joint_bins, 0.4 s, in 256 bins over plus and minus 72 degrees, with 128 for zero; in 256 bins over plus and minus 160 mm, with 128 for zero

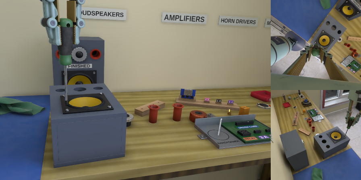R joints 43 11 133 0 36 107, 385 -328 321, 0 0 -100, 50 -86 0, 31. Torso joints 157. Camera -162 -335 369, 91 -27 -31, -27 -96 5

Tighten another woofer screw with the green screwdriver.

128 128 128 128 128 66 38 128
